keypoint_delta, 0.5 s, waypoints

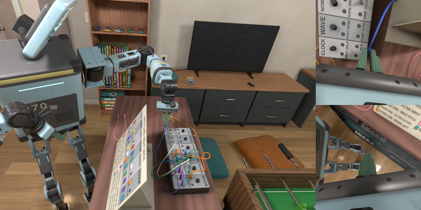R -377 596 610, 33 85 41, 77 0 -63, 0. L 87 667 824, 0 95 -31, -100 -1 -1, 9. Base. Camera 781, 4 55 83, 100 -7 0

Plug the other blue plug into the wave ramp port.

R500500500497500503504500497 L542540527482437406464437399 B500500500
